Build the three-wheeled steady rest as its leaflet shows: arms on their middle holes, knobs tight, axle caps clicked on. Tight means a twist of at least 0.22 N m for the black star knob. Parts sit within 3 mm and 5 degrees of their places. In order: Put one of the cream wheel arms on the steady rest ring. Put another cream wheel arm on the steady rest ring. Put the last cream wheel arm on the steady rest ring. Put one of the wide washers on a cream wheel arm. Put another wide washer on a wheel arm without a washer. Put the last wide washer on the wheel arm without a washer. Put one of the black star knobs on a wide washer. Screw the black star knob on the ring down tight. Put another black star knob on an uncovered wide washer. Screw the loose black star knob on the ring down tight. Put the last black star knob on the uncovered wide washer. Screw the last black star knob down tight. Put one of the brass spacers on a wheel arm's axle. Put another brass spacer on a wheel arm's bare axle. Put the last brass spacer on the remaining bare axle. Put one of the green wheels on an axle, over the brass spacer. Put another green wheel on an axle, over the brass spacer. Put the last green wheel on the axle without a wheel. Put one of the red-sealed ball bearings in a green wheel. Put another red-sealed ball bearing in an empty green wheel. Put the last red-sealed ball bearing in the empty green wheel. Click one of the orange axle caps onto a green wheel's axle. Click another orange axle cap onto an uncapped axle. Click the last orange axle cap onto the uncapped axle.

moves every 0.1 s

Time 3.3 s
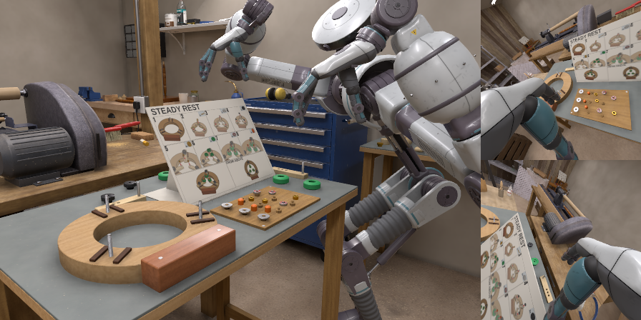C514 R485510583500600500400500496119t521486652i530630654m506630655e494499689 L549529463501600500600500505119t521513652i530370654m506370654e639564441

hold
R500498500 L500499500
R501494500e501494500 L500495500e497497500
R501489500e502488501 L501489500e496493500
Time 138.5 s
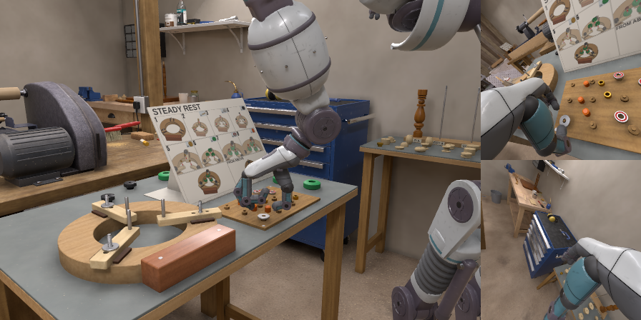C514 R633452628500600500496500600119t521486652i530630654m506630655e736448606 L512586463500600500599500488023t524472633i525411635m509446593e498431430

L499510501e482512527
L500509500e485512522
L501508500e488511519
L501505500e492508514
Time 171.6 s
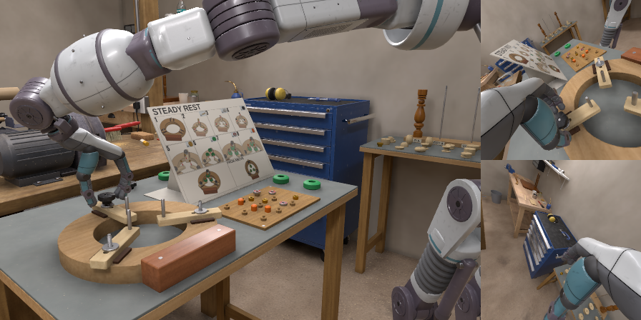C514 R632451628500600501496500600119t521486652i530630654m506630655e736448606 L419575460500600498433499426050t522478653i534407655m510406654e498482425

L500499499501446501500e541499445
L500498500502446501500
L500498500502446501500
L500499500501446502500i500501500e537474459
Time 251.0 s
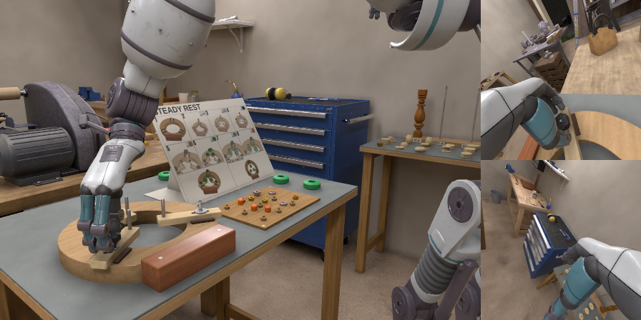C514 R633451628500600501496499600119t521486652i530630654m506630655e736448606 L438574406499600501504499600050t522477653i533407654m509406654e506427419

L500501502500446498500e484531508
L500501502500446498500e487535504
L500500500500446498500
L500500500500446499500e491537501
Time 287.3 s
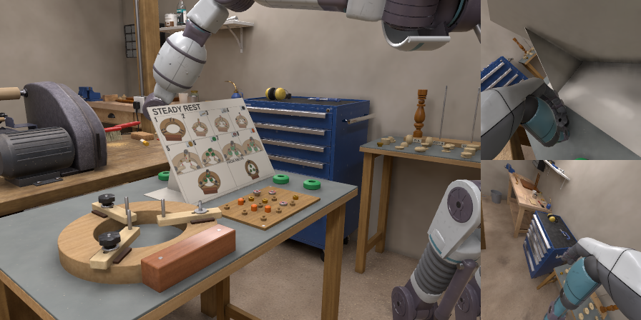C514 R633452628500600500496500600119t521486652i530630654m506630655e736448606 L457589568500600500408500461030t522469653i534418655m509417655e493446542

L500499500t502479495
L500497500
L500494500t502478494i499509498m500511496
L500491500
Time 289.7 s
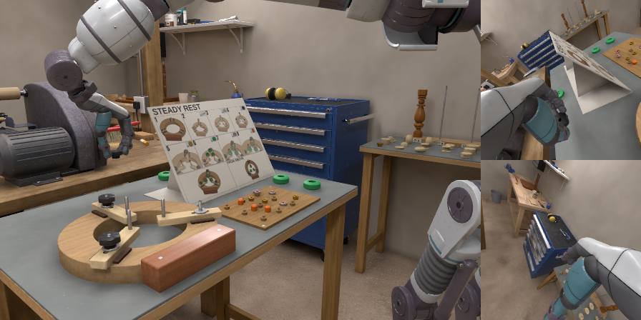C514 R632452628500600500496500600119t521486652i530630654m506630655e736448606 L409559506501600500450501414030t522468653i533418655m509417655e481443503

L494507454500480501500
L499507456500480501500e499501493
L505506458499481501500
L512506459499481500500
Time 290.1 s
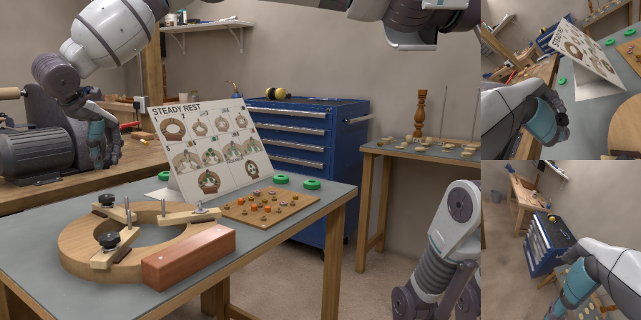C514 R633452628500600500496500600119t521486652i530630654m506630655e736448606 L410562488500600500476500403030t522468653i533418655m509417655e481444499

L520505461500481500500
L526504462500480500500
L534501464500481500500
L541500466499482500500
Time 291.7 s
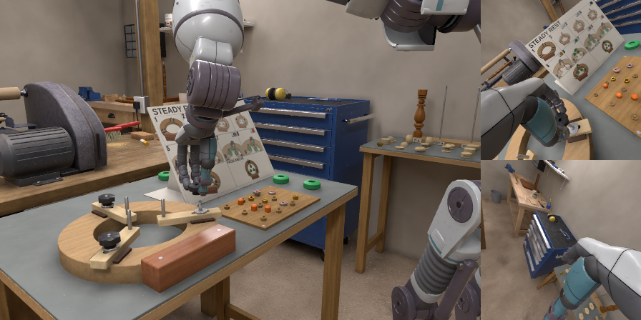C514 R633452628500600500496500600119t521486652i530630654m506630655e736448606 L475565449500600501554501416030t522468653i533418655m509417655e484431500

L504507499
L502504500
hold
L500501500
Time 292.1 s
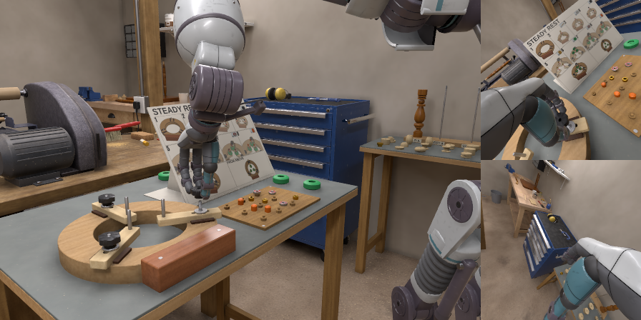C514 R633452628500600500496500600119t521486652i530630654m506630655e736448606 L476567449500600500554500416030t522468653i533418655m509417655e483432499

hold
L500500500
hold
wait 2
L501502501
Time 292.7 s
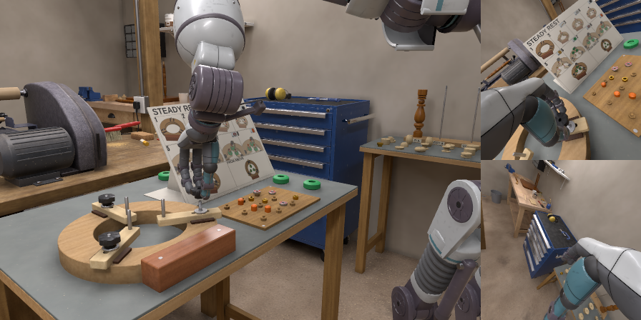C514 R633452628500600500496500600119t521486652i530630654m506630655e736448606 L476567449500600500554500416030t522468653i533418655m509417655e483432499

L501503501
L501503501
L500503500
L500503500
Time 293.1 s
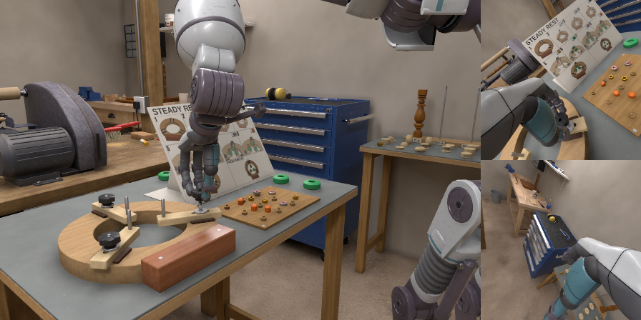C514 R633452628500600500496500600119t521486652i530630654m506630655e736448606 L476568449500600500554500416030t522468653i533418655m509417655e483433499

L500503500
L500503500t503477494m500513495
L500503500
hold
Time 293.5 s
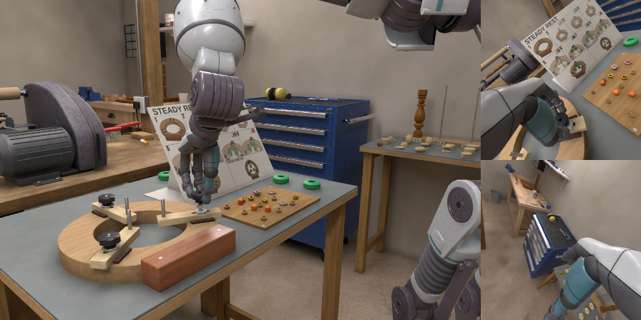C514 R633452628500600500496500600119t521486652i530630654m506630655e736448606 L476569450500600500554500416030t522468653i534418655m509417655e483434498

L500501500
hold
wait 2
L500504500
L500508500
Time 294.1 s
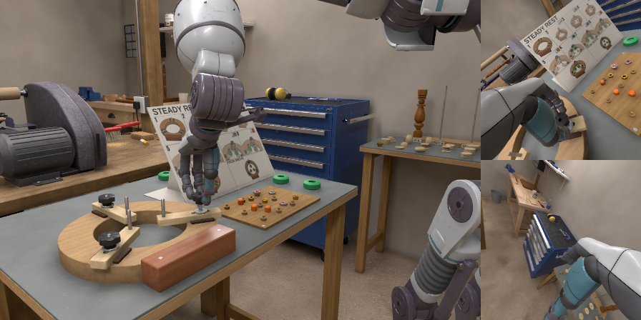C514 R633452628500600500496500600119t521486652i530630654m506630655e736448606 L476570450500600500554500416030t522468653i534418655m509417655e483434498

L500509500
L500508500
L500506500
L500503500
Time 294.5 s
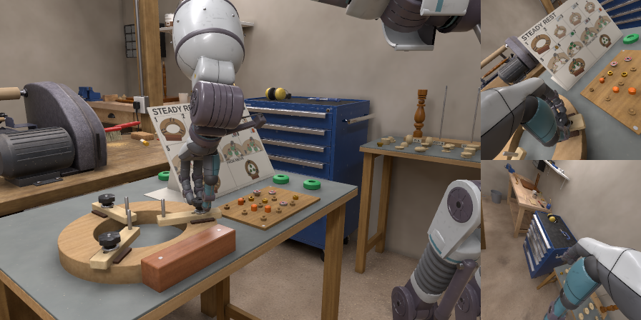C514 R632452628500600500496500600119t521486652i530630654m506630655e736448606 L476573450500600501554500416030t522468653i534418655m509417655e482436497

L500502500
hold
hold
L500502500500513500500
L499502499500527500500
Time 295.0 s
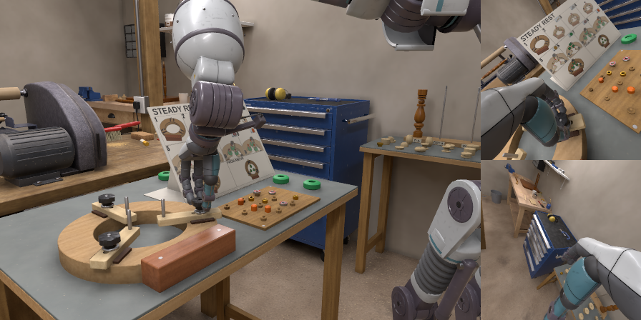C514 R633452628500600500496500600119t521486652i530630654m506630655e736448606 L476573450500600500553500415030t522468653i534418655m509417655e482436496

L499502499500540500500
L499502500499548500500
L499502500499553500500e499507506
L499502500500554500500
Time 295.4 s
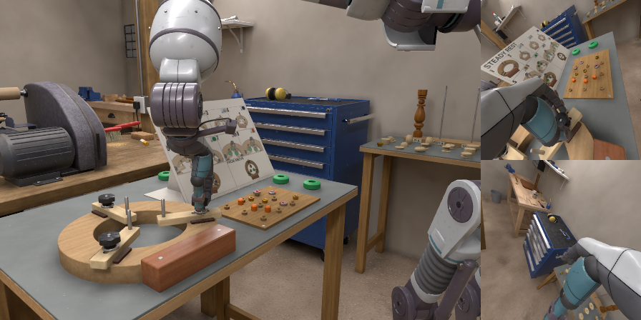C514 R633452628500600500496500600119t521486652i530630654m506630655e736448606 L476573449499600500485500401030t523469653i534418655m509417655e481439498

L499502499500553499500
L499502500499553499500
L499502500499554500500
L499502500499554500500
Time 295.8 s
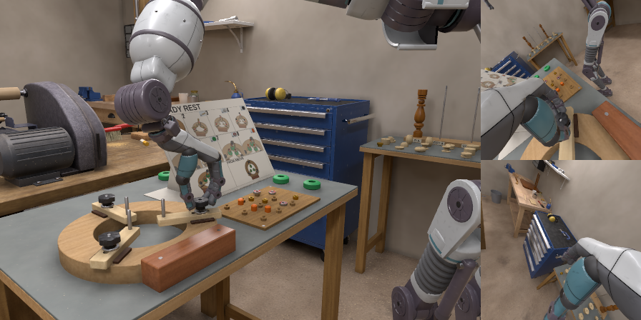C514 R633452628500600500496500600119t521486652i530630654m506630655e736448606 L476573449500600501420500440030t523469653i534418654m509417654e483436503

L498502500498553500500
L498502500498554500500e508488528
L498502500499554500500t500477494m499512496
L498502500498554500500
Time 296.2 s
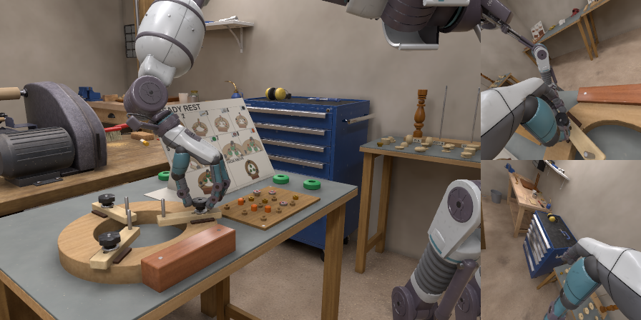C514 R633452628500600500496500600119t521486652i530630654m506630655e736448606 L475573449500600501401500513030t523468653i533418654m509417655e486430513

L498502500498553500500e514488539
L499502501499554501500
L499502501499554501500
L499502501499554501500
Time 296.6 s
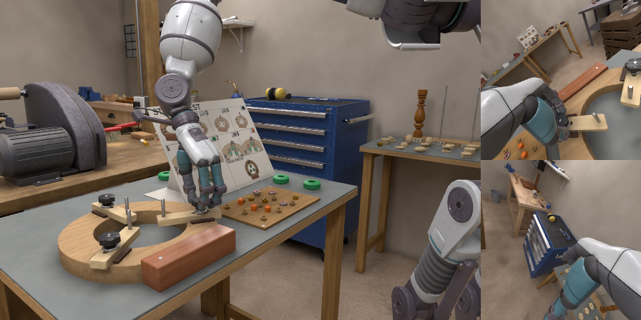C514 R633452628500600500496500600119t521486652i530630654m506630655e736448606 L475573449500600501439500579030t521469653i533419654m508417655e492425527

L499502501498553501500
L499502501499553501500
L500502501499553501500t503476493
L500502501499552501500e510536539
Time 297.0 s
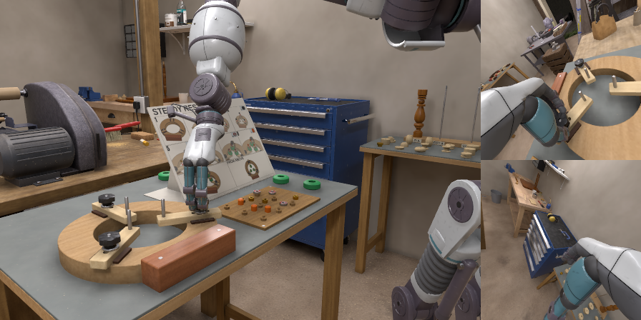C514 R633452628500600500496500600119t521486652i530630654m506630655e736448606 L475573449500600500511500599030t521469653i533419654m508417654e498429542

L500502501500552501500e501533519
L500502500500553501500e491528497
L500502499500554501500e481518473
L500501499500554500500e476511456
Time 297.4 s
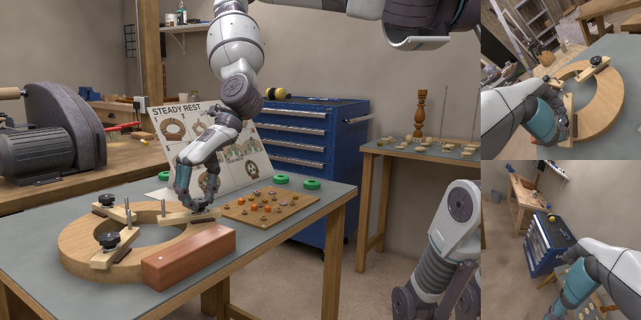C514 R633452628500600500496500600119t521486652i530630654m506630655e736448606 L475573450500600499577500564030t521469653i533419654m508417655e495440544

L500502499501553500500e475511449
L500502499502553501500e476514449
L500502499502554501500
L500502499501554500500
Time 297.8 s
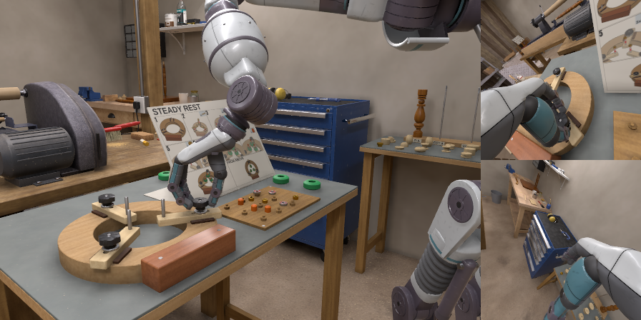C514 R633452628500600500496500600119t521486652i530630654m506630655e736449606 L475573450500600499600500501030t522469653i533419654m508418654e486446526

L499502499501554500500
L499502499502553500500t501480495i499509497m500509497
L499501498502546499500t500492498i500503499m500503499e492506472
L499501498501536499500t499500500i500499500m500499500e495495474
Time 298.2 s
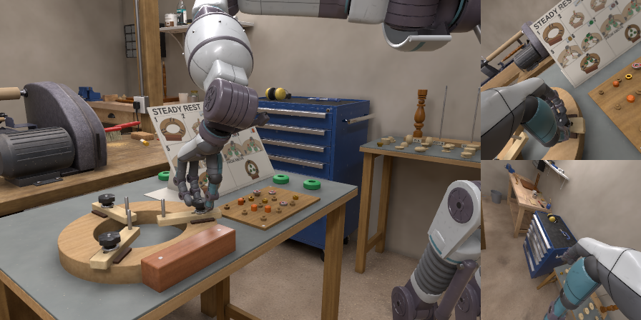C514 R633452628500600500496500600119t521486652i530630654m506630655e736449606 L475573450500600499568500427031t523469653i534418654m509418654e482453515

L500501499501521500500t499501500
L500501499501508500500i499499500m500499500e498495489
Lt499500500i500499500m500499500
Lt500502500i500498500m500497500
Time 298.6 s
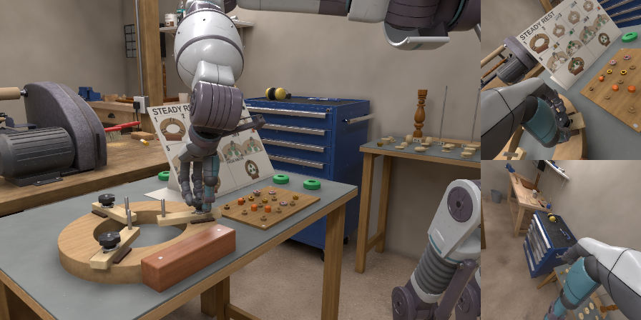C514 R633452628500600500496500600119t521486652i530630654m506630655e736449606 L475574450500600500553500415035t523471653i534416655m509416655e481451510

Lt500506500i500494500m500493500
Lt499509500i500490500m500490500
Lt499505500i500493500m500493500
hold
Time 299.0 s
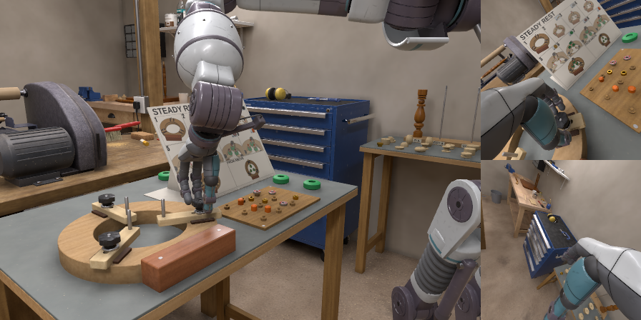C514 R633452628500600500496500600119t521486652i530630654m506630655e736448606 L475574450500600501553500415051t522479653i534407655m509407655e481451510

L500500500500499500500t500499500
L500500500500491500500
L500500500500479500500
L500500500500465500500
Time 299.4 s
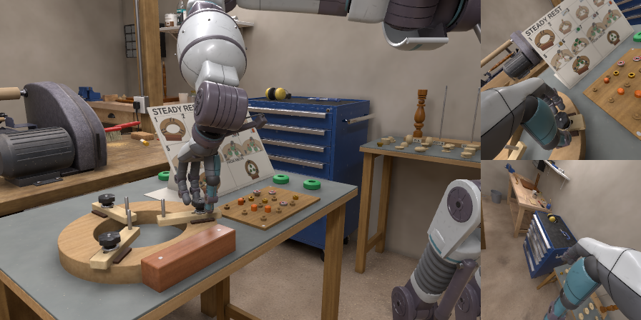C514 R632452628500600500496500600119t521486652i530630654m506630655e736448606 L475574450500600501565500424051t522478653i534407655m509406655e482450511

L500500501500453500500
L500500501500447500500
L500499501499447500500
L501499501499447500500
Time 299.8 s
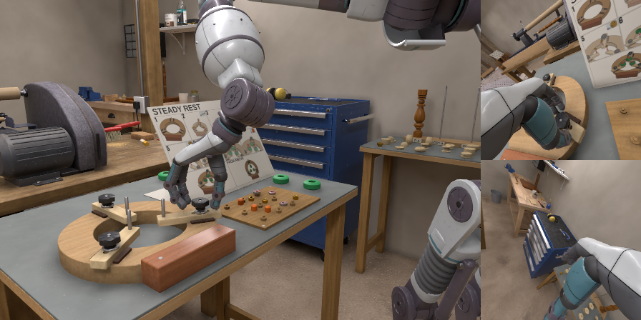C514 R633452628500600500496500600119t521486652i530630654m506630655e736448606 L475574450500600501597500476051t522478653i534407655m509406655e484442517

L501500501499446500500
L500500501499446500500
L500499501499446500500
L500499501498446499500
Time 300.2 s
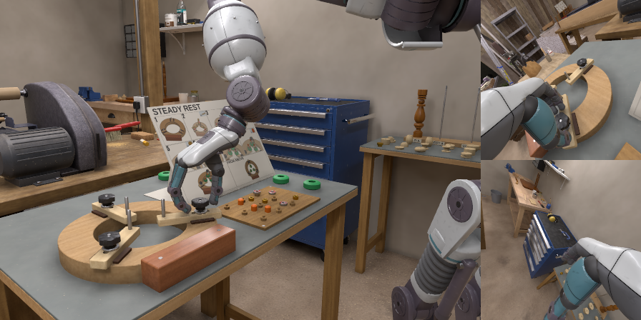C514 R633452628500600500496500600119t521486652i530630654m506630655e736448606 L475574449500600501586500551051t522478653i534407655m509406655e490430527

L500499501498446499500
L500500502499447499500
L500500502500447499500
L499500502500446498500
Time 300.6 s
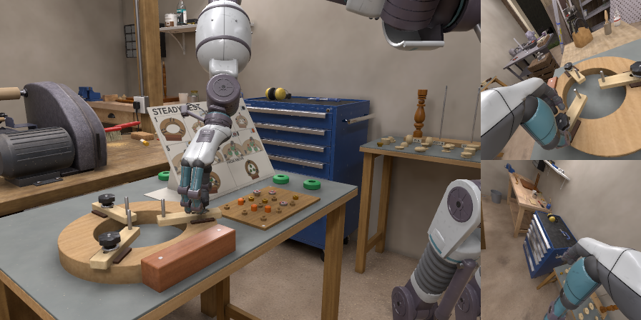C514 R633452628500600500496500600119t521486652i530630654m506630655e736448606 L475574449499600501515499599051t522478653i534407655m509406655e496428539

L499500502499446498500
L499500501499447498500
L499500500500447498500
L499500499501447498500e482513472
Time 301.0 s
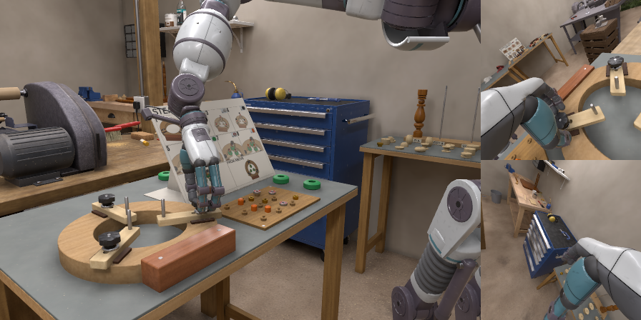C514 R633452628500600500496500600119t521486652i530630654m506630655e736448606 L475573449499600499441500580051t522478653i534407655m509406655e497438545

L499499498501447498500
L499500498501447499500
L499500499502447499500e480511456
L500500500502446499500
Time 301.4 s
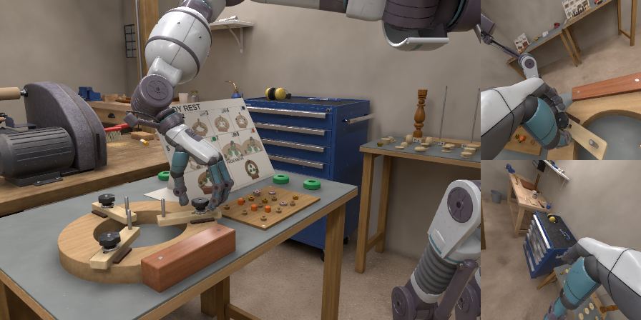C514 R632452628500600501496499600119t521486652i530630654m506630655e736448606 L475573449499600499401500516051t522478653i534407655m509406655e488442530

L501500500502446499500e485513459
L501501500502447500500
L500501498502447500500
L500501499502446500500e491509468
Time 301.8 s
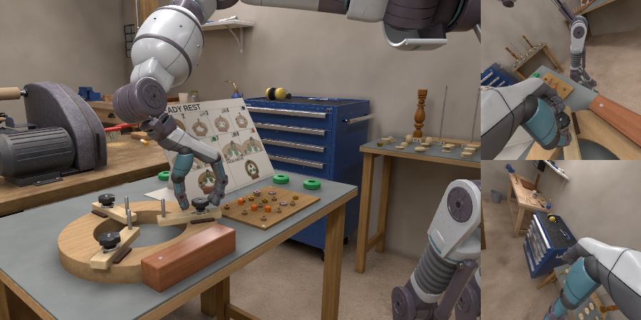C514 R632452628500600500496500600119t521486652i530630654m506630655e736448606 L475573449500600498414499450051t522478653i534407655m509406655e483446515

L501500499502446500500
L501500499502447501500
L501500500502447501500
L500500500502446501500
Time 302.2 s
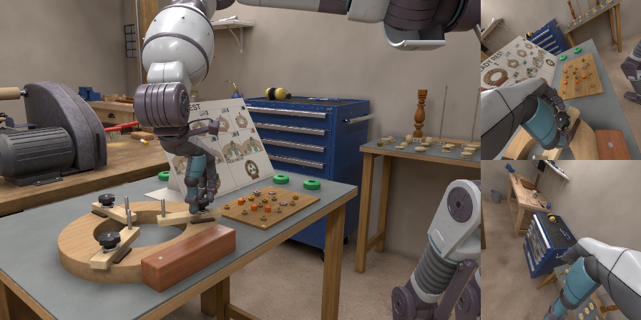C514 R632452628500600500496500600119t521486652i530630654m506630655e736448606 L475574449501600499484499401051t522478653i534407655m509406655e481448506

L501500499501447501500t500498500i500501500m500502500e499500496
L501500499501454501500t500494500i500505500m500505500
L500499499500464501500
L500500500500479501500t499495500i500505500m500505500
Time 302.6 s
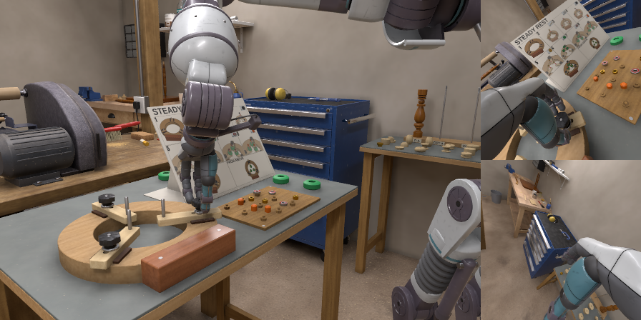C514 R633452628500600500496500600119t521486652i530630654m506630655e736448606 L475573449501600500548500412042t522473654i534411655m509410655e481446506

L501500500500492501500t499495500i500505500m500505500
Li500505500m501505500
Lt500495500i500505500m501505500
Lt500500499i500501500m500505500
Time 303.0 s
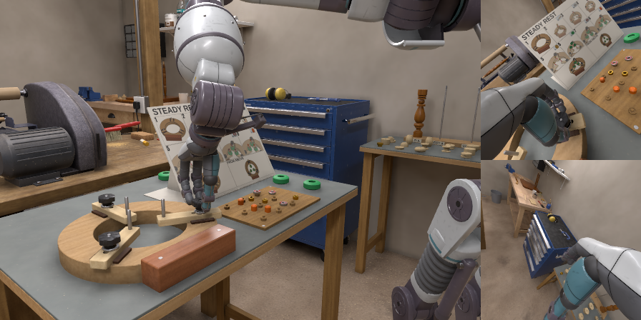C514 R633452628500600500496500600119t521486652i530630654m506630655e736448606 L476573449500600500555500416034t521470654i534416655m509415655e481446506

Lt500495499i500502499m500502499
L500501500500502500500t501486496i499506498m499506497
L500501500500512500500t501481496i499508498m500507497
L500500500500525500500t501483496
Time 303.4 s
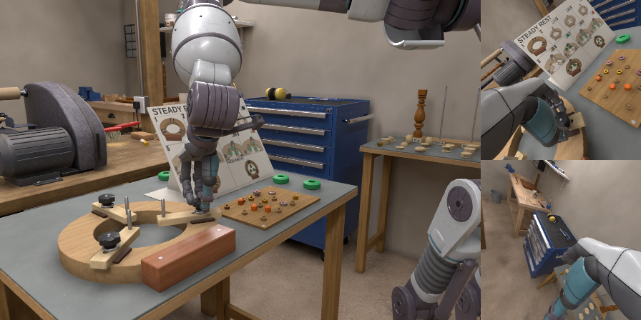C514 R633452628500600500496500600119t521486652i530630654m506630655e736448606 L476574449500600500544500410031t521468653i534416654m509416654e481446505

L500500500500538500500t501482496i499508498m500508497
L500500500500547500500t502480495i499510498m499509497
L500500501500552500500t502478494i498511497m499510496
L500500501499553499500t503477494m500511496
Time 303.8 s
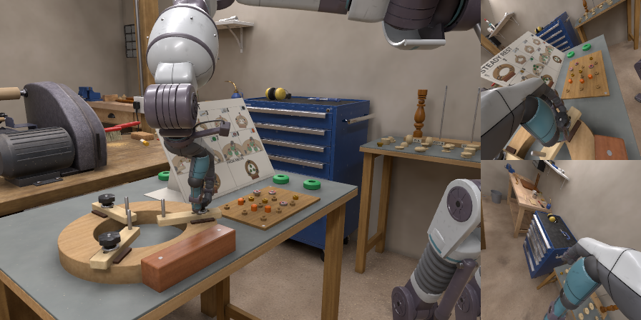C514 R632452628500600500496500600119t521486652i530630654m506630655e736448606 L475574449499600501486501401031t521468653i534417654m508417654e481448505

L499500500499553499500e502501517
L499500500499553500500
L500500500499553500500
L500499500499552500500
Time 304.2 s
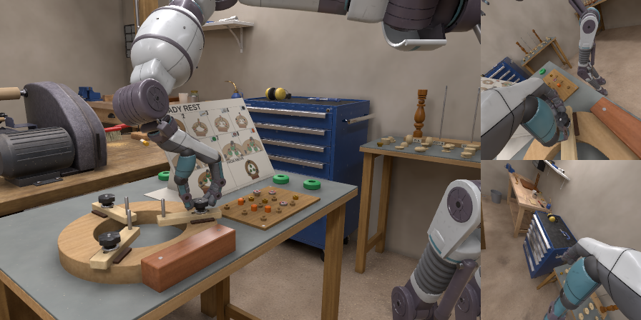C514 R632452628500600500496500600119t521486652i530630654m506630655e736448606 L475574449500600501415500447031t521468653i533417654m509417654e483447513

L500499500498552500500e510492534
L500499500498553500500
L500499500498553500500e515492542
L499499500498553500500
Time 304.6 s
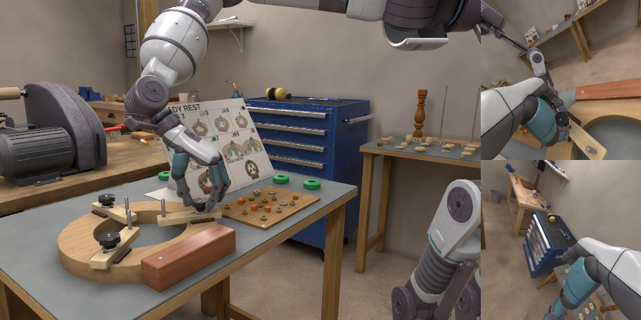C514 R633452628500600500496500600119t521486652i530630654m506630655e736448606 L475573449500600501402500522031t520468653i533417654m509416654e487443528

L499499500498553501500e519491542
L499500500498552501500
L500500499498552501500
L500500500499552501500e516483523
